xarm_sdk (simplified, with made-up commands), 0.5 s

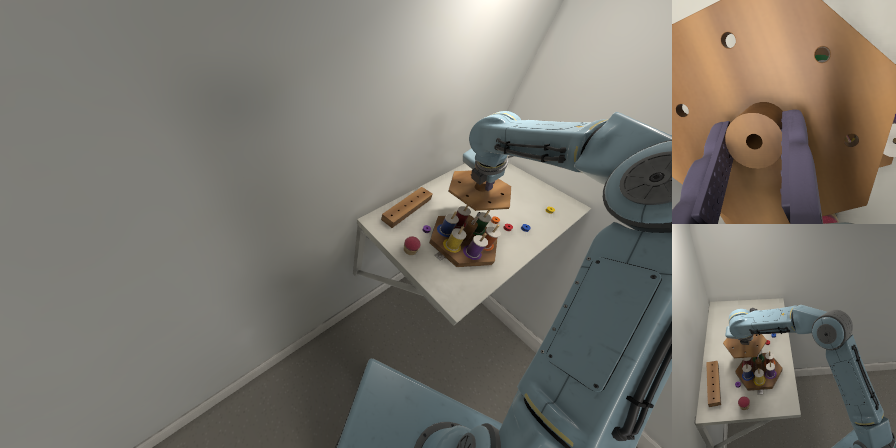R 682 76 183, 34 -27 -90, -65 -76 -1, 31. Base. Camera 10 218 655, 59 28 -76, 43 -90 0
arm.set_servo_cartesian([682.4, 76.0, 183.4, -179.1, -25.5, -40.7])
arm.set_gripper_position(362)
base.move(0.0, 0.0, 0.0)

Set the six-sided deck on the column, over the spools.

arm.set_servo_cartesian([611.0, 58.8, 172.3, -179.2, -25.1, -40.9])
arm.set_gripper_position(0)
